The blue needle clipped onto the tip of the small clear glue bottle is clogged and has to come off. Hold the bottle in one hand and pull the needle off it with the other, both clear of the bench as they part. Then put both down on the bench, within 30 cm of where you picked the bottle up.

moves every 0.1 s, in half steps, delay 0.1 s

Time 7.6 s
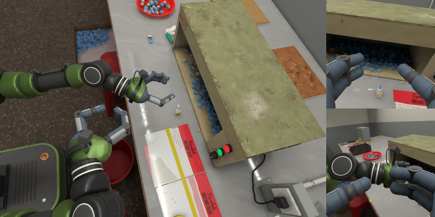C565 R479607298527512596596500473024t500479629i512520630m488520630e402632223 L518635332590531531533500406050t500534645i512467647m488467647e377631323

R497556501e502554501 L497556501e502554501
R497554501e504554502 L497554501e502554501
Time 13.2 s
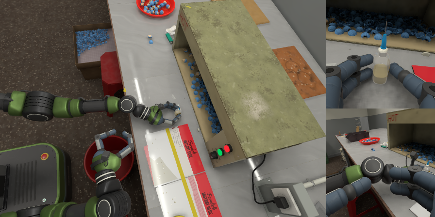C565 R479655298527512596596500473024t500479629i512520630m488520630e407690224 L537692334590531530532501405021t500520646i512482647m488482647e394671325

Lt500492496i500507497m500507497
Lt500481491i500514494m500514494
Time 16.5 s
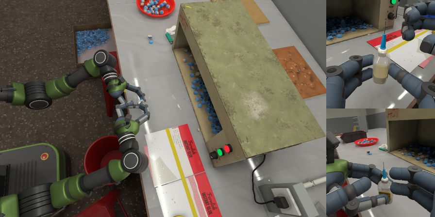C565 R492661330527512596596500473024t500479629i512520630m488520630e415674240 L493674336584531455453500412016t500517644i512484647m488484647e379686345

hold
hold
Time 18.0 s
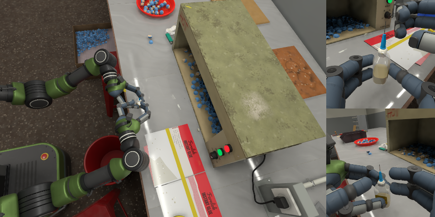C565 R492661331526513596596500473020t500482629i512518630m488518630e416672241 L492674336583531453450500413016t500517644i512484647m488484647e379686346

R504500526t500498502i500501501m500501501
R504500520t500504499i500497499m500497499 Lt500476489i500523489m500523489
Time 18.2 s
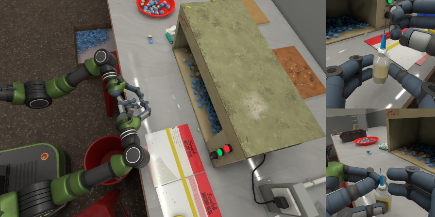C565 R493661334526514595596500473014t500484627i512516629m488516629e416670243 L492674336583530453450500413016t500517644i512484647m488484647e379686346

R501498512t500496503i500503502m500503502
Rt500497502
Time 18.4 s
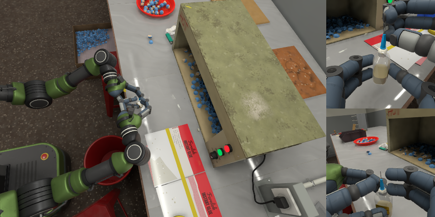C565 R493661336527514595596501473012t500486627i512515629m488515629e417668244 L492674336583530453450500413016t500517644i512484647m488484647e379686346

hold
R498498499t500503501i500497501m500497501
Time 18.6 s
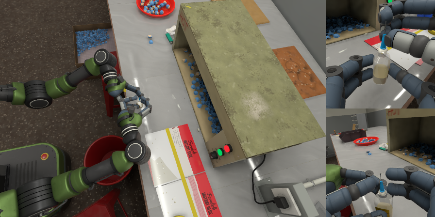C565 R493661337526514595596500473015t500484628i512516630m488516630e417667244 L492674336583530453450500413016t500517644i512485646m488485646e379686346

Ri500495500m500495500
Rt500505500i500495500m500495500
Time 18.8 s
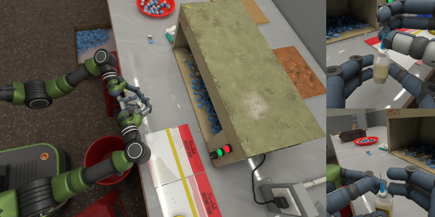C565 R493661337527514595596501473016t500483629i512516631m488516631e417667244 L492674336583530453450500413016t500517644i512485646m488485646e379686346

Rt500505500i500495500m500495500
Rt500505500i500495500m500495500
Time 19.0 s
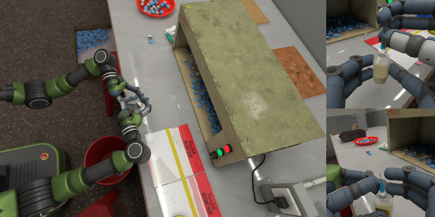C565 R494661337527514595596501473009t500487629i512512631m488512631e417667244 L492674336583530453450500413016t500517644i512485646m488485646e379686346

Rt500505500i500495500m500495500
Rt500505500i500495500m500495500
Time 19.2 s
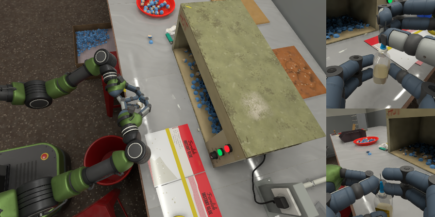C565 R494661337527514595596501473005t500489629i512511631m488511631e417667244 L492674336583530453450500413016t500517644i512485646m488485646e379686346

Rt500503498i500498498m500497498
Rt500507495i500495497m500494496
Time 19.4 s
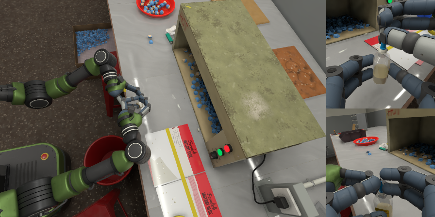C565 R494661337527514595596501473000t500492630i512507631m488509631e417667244 L492674336583530453450500413016t500517644i512485646m488485646e379686346

Rt500504496i500498498m500496497
Rt500503499i500498500
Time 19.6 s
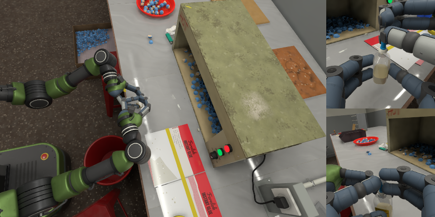C565 R494661337527514595596500473000t500493629i512506630m488508631e417667244 L492674336583530453450500413016t500517644i512485646m488485646e379686346

Ri500499500
Rt500502500i500498500
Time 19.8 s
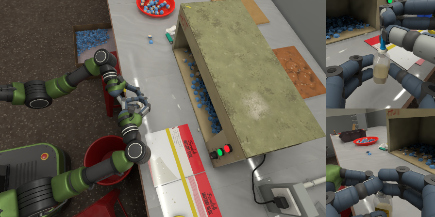C565 R494661337527514595596500473000t500494627i512506629m488508631e417667244 L492674336583530453450500413016t500517644i512484646m488485646e379686346

Rt500502499i500498499m500496498
hold
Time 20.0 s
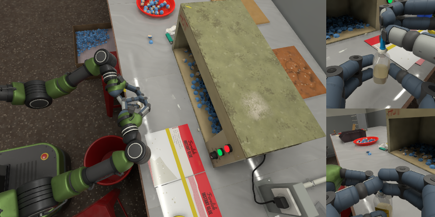C565 R494661337527514595596500473000t500495628i512506630m488508631e417667244 L492674336583530453450500413016t500517644i512484646m488485646e379686346

Rt500504498i500497498m500494497
hold
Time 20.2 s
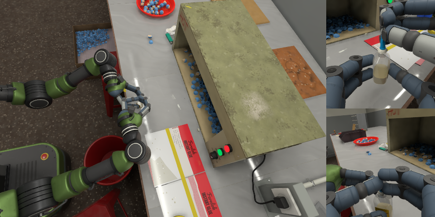C565 R494661337527514595596500473000t500495628i512505630m488508631e417667244 L492674336583530453450500413016t500517644i512484646m488485646e379686346

hold
Rt500505497i500496498m500493497
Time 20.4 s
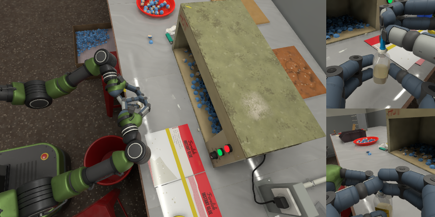C565 R494661337527514595596500473000t500495628i512505630m488508631e417667244 L492674336583530453450500413016t500517644i512484646m488485646e379686346

hold
Rt500506496i500495497m500492496
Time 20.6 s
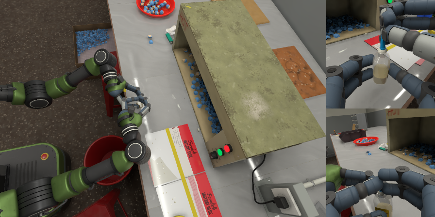C565 R494661337527514595596500473000t500495628i512505630m488508631e417667244 L492674336583530453450500413016t500517644i512484646m488485646e379686346

hold
Rt500507495i500494497m500492495
hold
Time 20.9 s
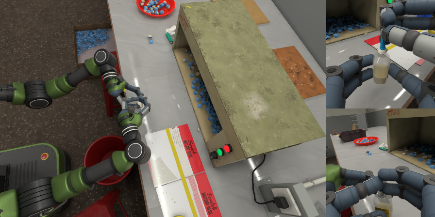C565 R494661337527514595596500473000t500495628i512505630m488508631e417667244 L492674336583530453450500413016t500517644i512484646m488485646e379686346

Rt500508494m500491494
hold
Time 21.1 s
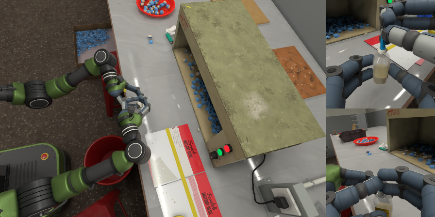C565 R494661337527514595596500473000t500495628i512505630m488508631e417667244 L492674336583530453450500413016t500517644i512484646m488485646e379686346

Rt500509494i500493496m500490494
hold
Rt500510493m500489494
Rt500511492i500492495m500489493
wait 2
R498496499t500512491i500491494m500487492
R498494499
R498492499 Lt500477490
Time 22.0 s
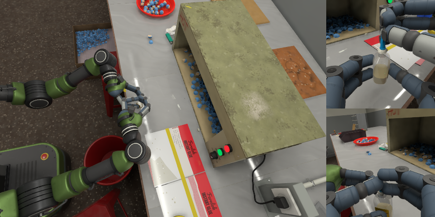C565 R494661337527514595596500473000t500495628i512505630m488508631e417667244 L492674336583530453450500413016t500517644i512484646m488485646e379686346

R496490498t500513490i500490494
R496486498t500514489i500489493m500486491
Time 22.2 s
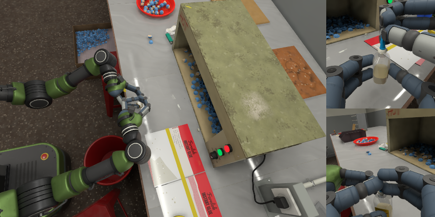C565 R494661337527514595596501473000t500495628i512505630m488508631e417667244 L492674336583530453450500413016t500517644i512484646m488485646e379686346

R498484499
R498482499
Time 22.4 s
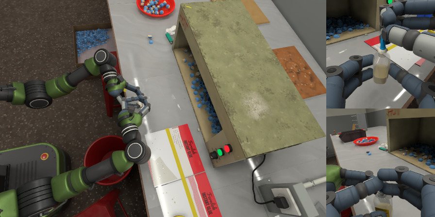C565 R494661337527514595596501473000t500495628i512505630m488508631e417667244 L492674336583530453450500413016t500517644i512484646m488485646e379686346

R498480499500500500500t500515488i500489493m500485490
R498484499
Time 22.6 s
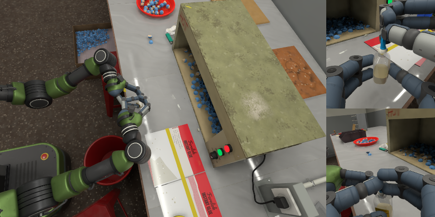C565 R494660337527514595596501473000t500495628i512504630m488508631e418667244 L492673336583530453450500413016t500517644i512485646m488485646e379686346

R498486499t500516487i500488492m500485490
R496484498
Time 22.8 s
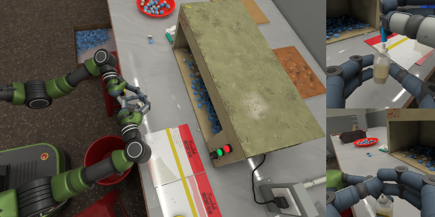C565 R494658337527514595596501473000t500495628i512504630m488507630e418666245 L492674336583530453450500413016t500518644i512485646m488485646e379686346

R496484498
Rt500517486i500487491m500483489
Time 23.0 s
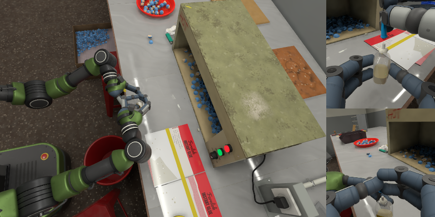C565 R494657337527514595596501473000t500495628i512504630m488507630e418666245 L492674336583530453450500413016t500518644i512485646m488485646e379686346

hold
hold
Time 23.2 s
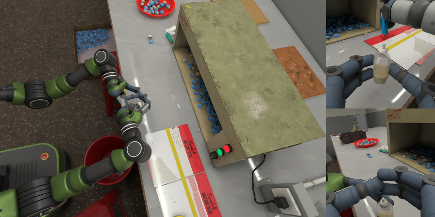C565 R494656337527514595596501473000t500495628i512504630m488507630e418665245 L492674336583530453450500413016t500518644i512485646m488485646e379686346

hold
R494494480497502501500 L499500506
R492496465494504504500 L500504513
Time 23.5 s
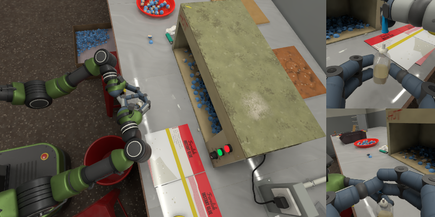C565 R494656337527514595596501473000t500495628i512504630m488507630e418665245 L492674336583530453450500413016t500518644i512485646m488485646e379686346

R497510459483510508500 L503508523
R502528466474514512500 L505512528
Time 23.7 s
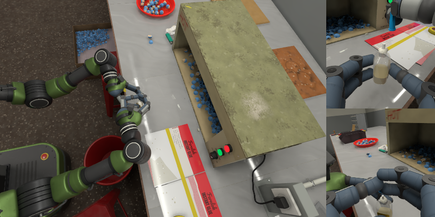C565 R493655335527516595596501472000t500495628i512504630m488507630e417667244 L492675337583530453450500413016t500518644i512485646m488485646e379685346

R508544473466518517500 L506516534503500499500
R512554479461520517500 L507518538
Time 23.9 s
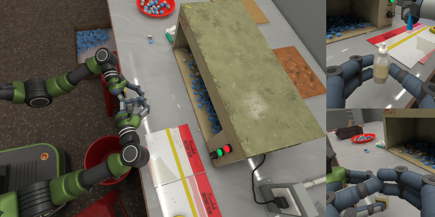C565 R493656332529520594595502470000t500495628i512504630m488507630e417670242 L492675339583530453450500413016t500518644i512485646m488485646e380684347

R513558482459522518500 L507520538
R515558483459522518500 L505520537
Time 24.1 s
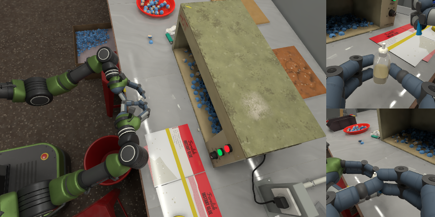C565 R494661330532530590594503465000t500495628i512504630m488507630e416670242 L493677341583531453450500413016t500518644i512485646m488485646e380683349

R514556484460522519500 L505522533
R514554484463520518500 L502522529503500499500
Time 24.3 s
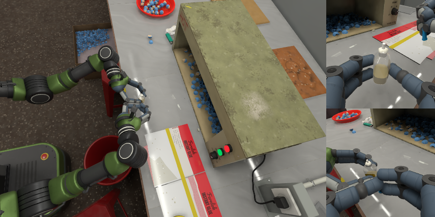C565 R496667329536545582591503458000t500495628i512504630m488507630e416670243 L494679345583531453450501413016t500518644i512485646m488485646e380682350

R511550485464518516500 L503524523
R511548485466518515500 L502526521
